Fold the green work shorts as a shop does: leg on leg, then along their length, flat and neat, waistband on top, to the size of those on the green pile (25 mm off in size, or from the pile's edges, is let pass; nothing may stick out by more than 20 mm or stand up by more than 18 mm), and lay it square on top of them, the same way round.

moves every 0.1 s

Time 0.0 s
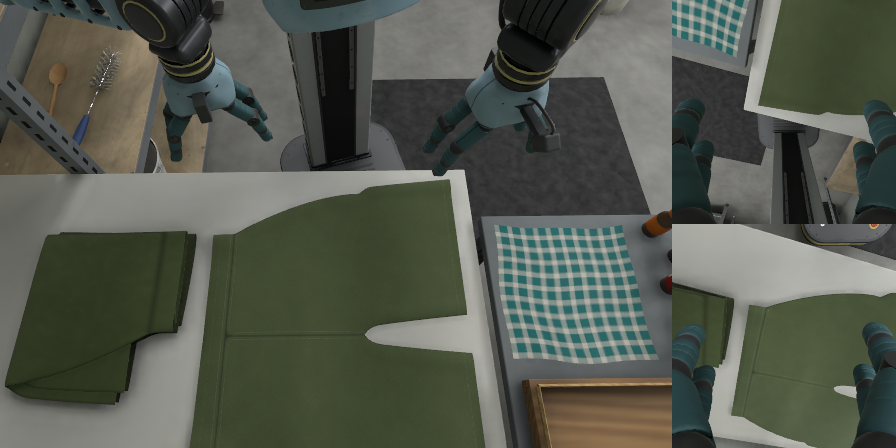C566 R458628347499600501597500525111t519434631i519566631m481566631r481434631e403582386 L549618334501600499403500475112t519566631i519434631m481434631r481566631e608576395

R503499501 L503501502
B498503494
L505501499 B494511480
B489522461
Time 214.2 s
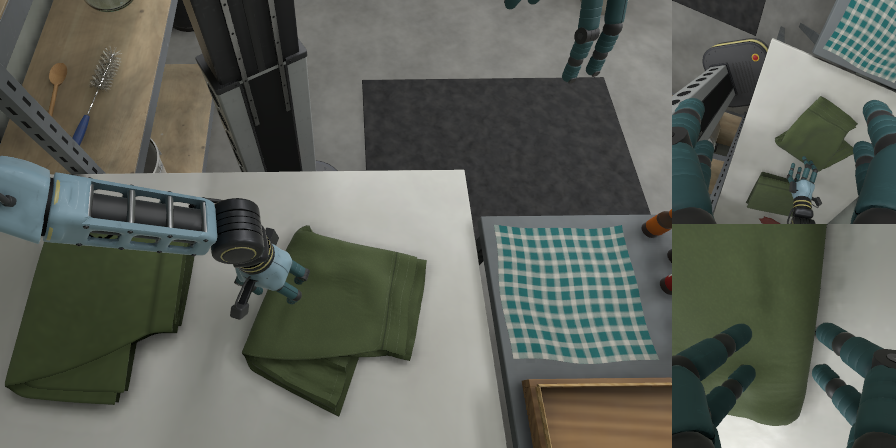C566 R474681304512599496406513531046t518469631i519531631m481531631r481468631e409577304 L570596361491600497536500407112t518566631i519433631m481434631r481566631e597538436

R498511501498500496500
hold
hold
hold
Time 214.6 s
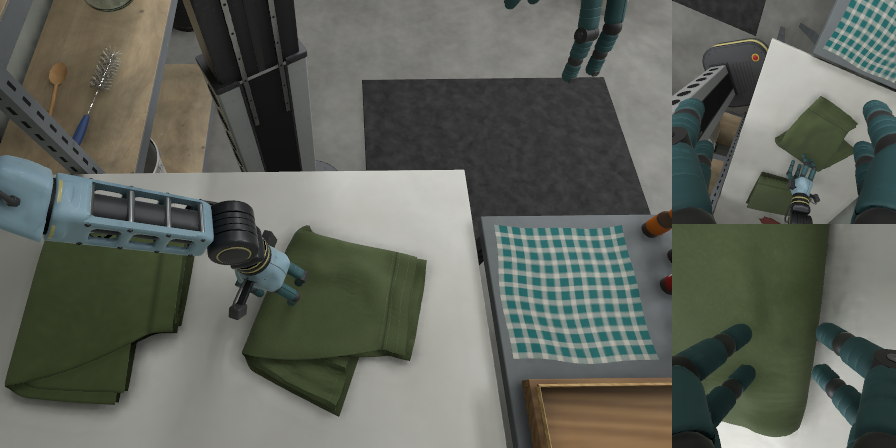C566 R474684304516599495406517531046t518469631i519531631m481531631r481468631e409578306 L570596361491600497536500407112t518566631i519433631m481434631r481566631e597538436

hold
R499501501
R499503501
R499505501
R499506500
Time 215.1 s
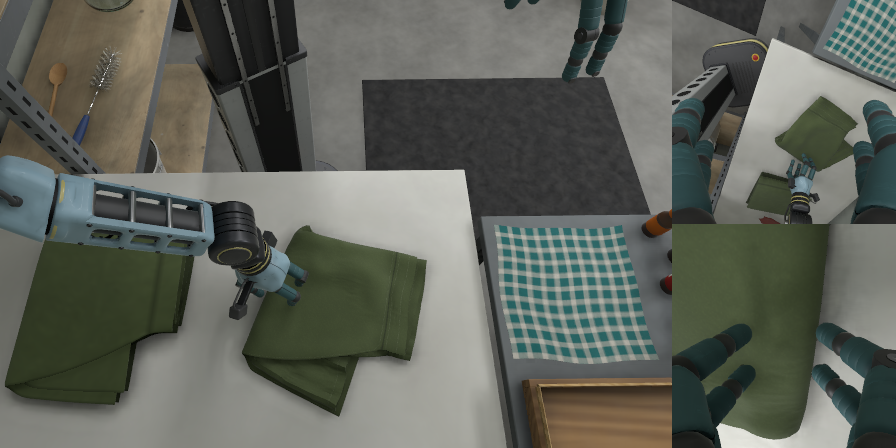C566 R474685304516599494406517531046t518469631i519531631m481531631r481468631e409579306 L570596361491600497536500407112t518566631i519433631m481434631r481566631e597538436

R499506500
R500506500
R500506501
R500506501
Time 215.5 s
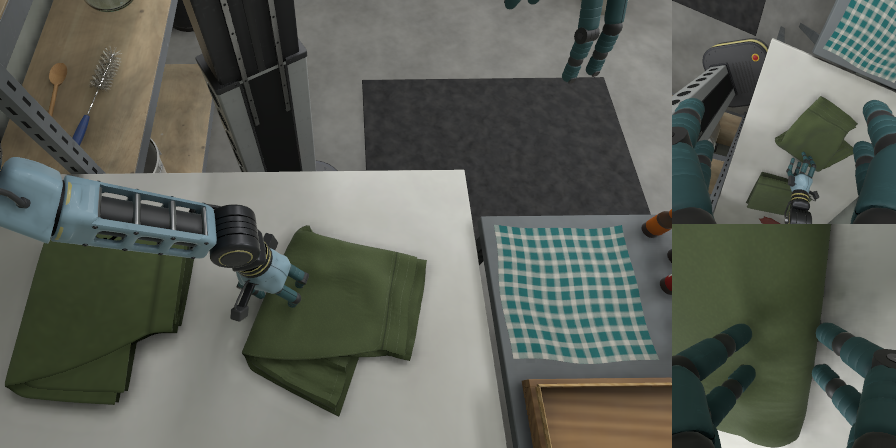C566 R474687304516599495406517531046t518469631i519531631m481531631r481468631e410580306 L570596361491600497536500407112t518566631i519433631m481434631r481566631e597538436

R499506501
R500506501
R500506500500501499500
R500506500
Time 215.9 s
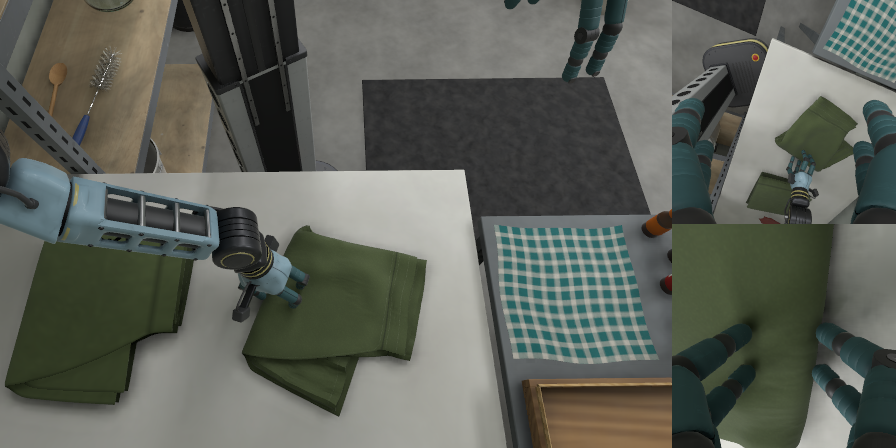C566 R474689304516599494407517531046t518469631i519531631m481531631r481468631e411581307 L570596361491600497536500407112t518566631i519433631m481434631r481566631e597538436

R500506501
R499506501500500500500
R499505500
R499499500
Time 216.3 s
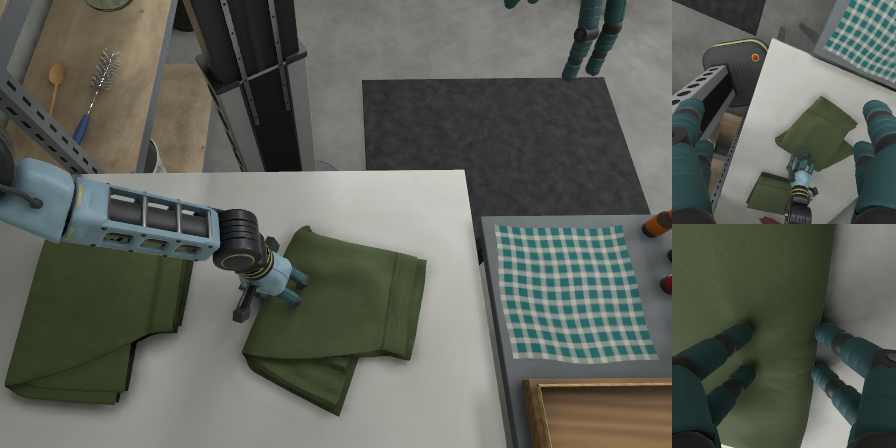C566 R474690304516599494407517532045t518469631i519530631m481530631r481469631e412582307 L569596361491600497536500407112t518566631i519433631m481434631r481566631e597538436

R500499500m500501500
hold
hold
hold
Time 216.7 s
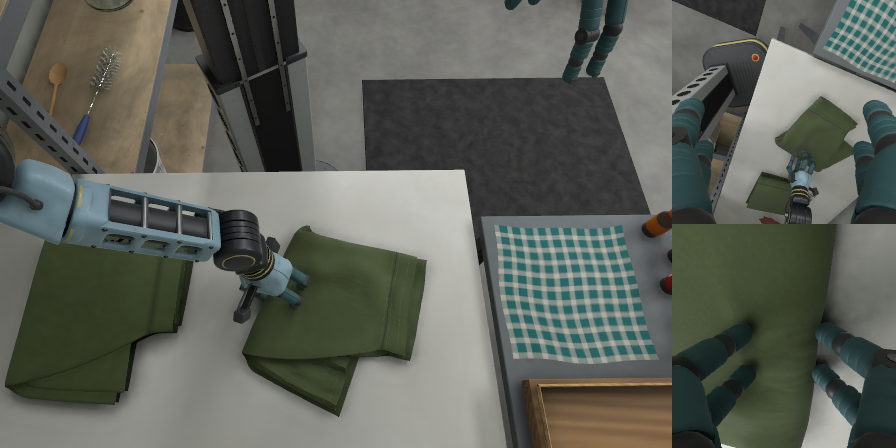C566 R475690304516599495407517532045t518469631i519531631m481531631r481469631e412582307 L570596360491600497536500407112t518566631i519433631m481434631r481566631e597538436

Rt500499500
R499500501
R499501500
R499502500
hold
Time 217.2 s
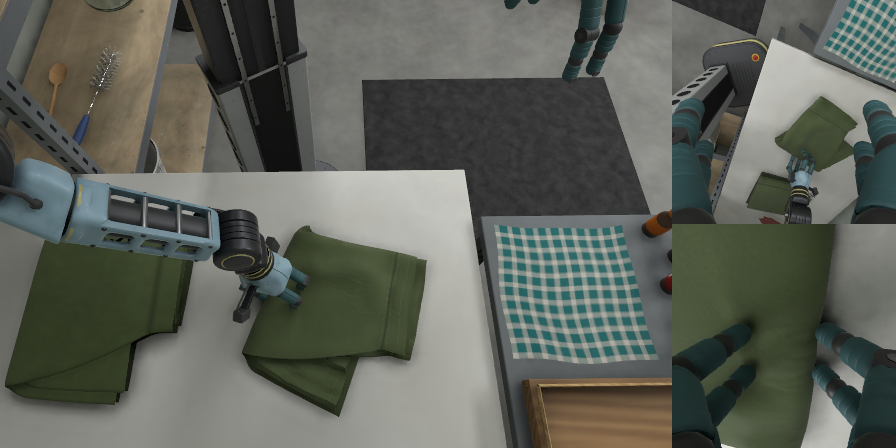C566 R474690304516599494407517532046t518469631i519531631m481531631r481469631e412582307 L570596361491600497536500407112t518566631i519433631m481434631r481566631e597538436

R500502500t500501500
hold
Ri500501500
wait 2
R499502501t500505500i500496500m500495500r500505500
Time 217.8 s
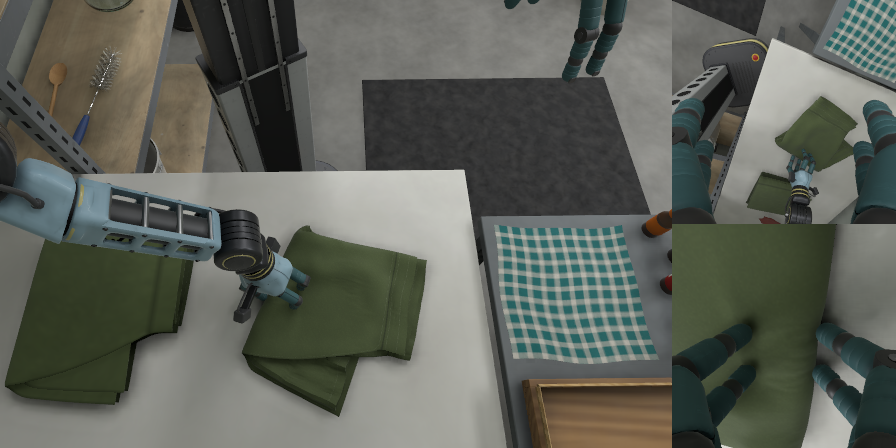C566 R475690304516599495407517532046t518469631i519531631m481531631r481469631e412582307 L570596361491600497536500407112t518566631i519433631m481434631r481566631e597538436

hold
Rt500505500i500495500r500505500
Rt500505500i500495500m500496500r500505500
Rt500505500m500495500r500505500
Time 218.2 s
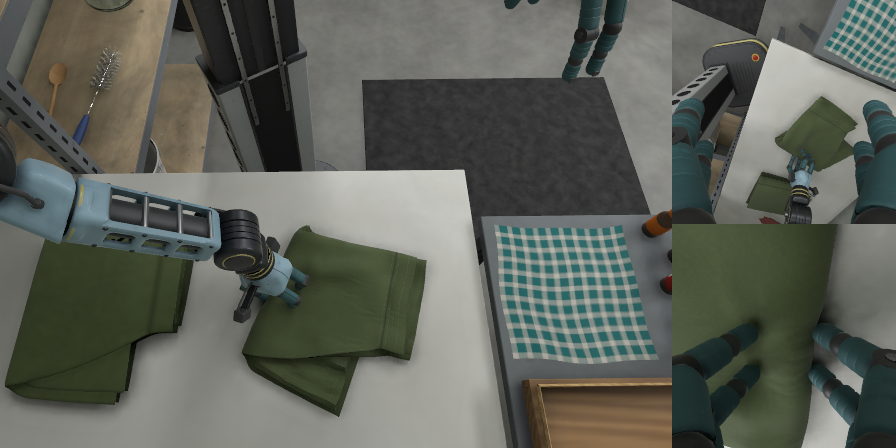C566 R475690304516599494407517532038t518474631i519528631m481527631r481473631e412582307 L570596361491600497536500407112t518566631i519433631m481434631r481566631e597538436

Rt500505500i500496500r500505500
Rt500505500i500496500m500495500r500505500
Rt500505500i500496500m500495500r500506500
Rt500506500i500495500m500495500r500506500
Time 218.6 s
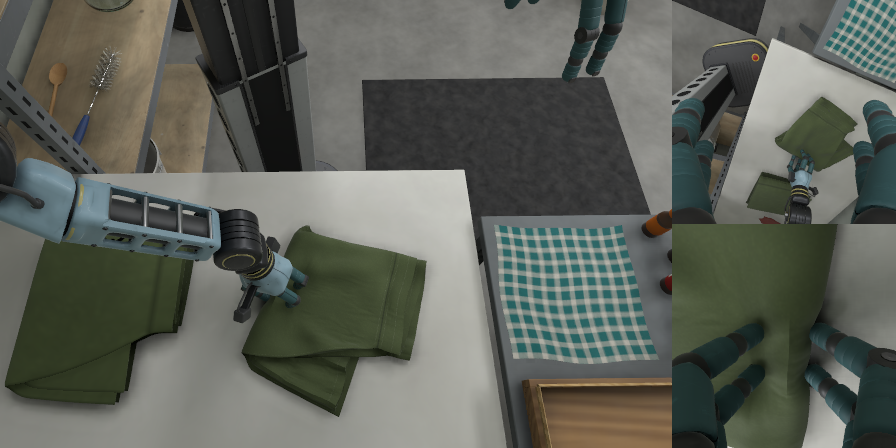C566 R475690304516598494407517532031t518478632i519526631m481524631r481477632e412582307 L570596361491600497536500407112t518566631i519433631m481434631r481566631e597538436

R499502500t500506500i500501500m500495500r500506500
Rt500507500i500501500m500494500r500507500
Rt500502499r500507499
Rm500493499r500508499
R498502500m500493499r500508499
Rt500502500m500497499r500504499
Rt500513496i500482495m500480493r500520492
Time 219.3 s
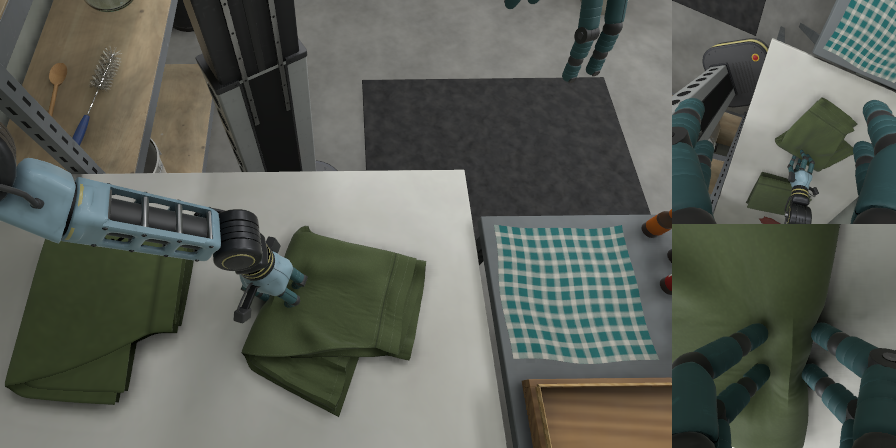C566 R475690304517598494407518532030t518481631i519527631m481522632r481481632e412582307 L570596361491599497536500407112t518566631i519433631m481434631r481566631e597538436

Rt500523489i500465485m500465482r500535480
Rt500529483i500457475m500457471r500543469
Rt500524486i500466479m500462474r500538473
R498502501i500468481r500536475
